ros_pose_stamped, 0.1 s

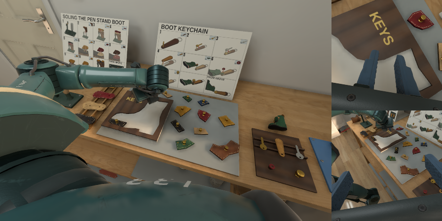R 300 -248 373, 20 91 -36, 98 -20 3, 110. L 435 363 90, 25 55 -80, 90 -43 -1, 25. Base. Head 32 47. Camera 97 42 503, 58 36 -73, 53 -85 0
right_pose: {position: {x: 0.3002, y: -0.2479, z: 0.3727}, orientation: {x: -0.635, y: -0.527, z: -0.446, w: 0.348}}
right_gripper: {position: 0.1100}
left_pose: {position: {x: 0.4348, y: 0.3627, z: 0.0903}, orientation: {x: -0.801, y: -0.507, z: -0.268, w: 0.174}}
left_gripper: {position: 0.0254}
base: {forward: 0.0000, left: 0.0000, turn_left: 0.000}
head: {pan: 0.561, tilt: 0.823}

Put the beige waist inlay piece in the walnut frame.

right_pose: {position: {x: 0.3003, y: -0.2481, z: 0.3725}, orientation: {x: -0.634, y: -0.527, z: -0.446, w: 0.348}}
left_pose: {position: {x: 0.4801, y: 0.3438, z: 0.0894}, orientation: {x: -0.793, y: -0.522, z: -0.261, w: 0.175}}
